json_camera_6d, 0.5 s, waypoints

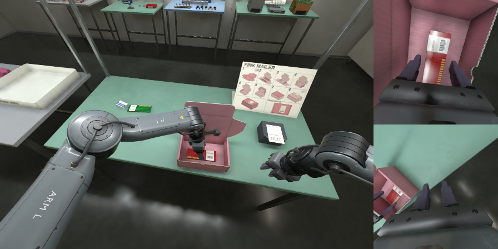R 333 186 576, -4 41 91, 74 63 -25, 30. L 81 134 724, 25 62 74, -12 78 -61, 69. Base. Head 8 52. Camera 712, 0 -61 -79
{"right": {"position": [0.333, 0.186, 0.576], "rotation": [0.675, -0.661, 0.329, 0.737, 0.627, -0.253], "gripper": 0.030}, "left": {"position": [0.081, 0.134, 0.724], "rotation": [0.960, -0.066, -0.271, -0.118, 0.784, -0.610], "gripper": 0.069}, "base": [0.000, 0.000, 0.000], "head": [0.138, 0.909]}

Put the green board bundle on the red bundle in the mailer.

{"right": {"position": [0.334, 0.186, 0.576], "rotation": [0.675, -0.661, 0.329, 0.737, 0.627, -0.253], "gripper": 0.030}, "left": {"position": [0.081, 0.092, 0.670], "rotation": [0.961, -0.070, -0.268, -0.115, 0.779, -0.616], "gripper": 0.069}, "base": [0.000, 0.000, 0.000], "head": [0.138, 0.909]}
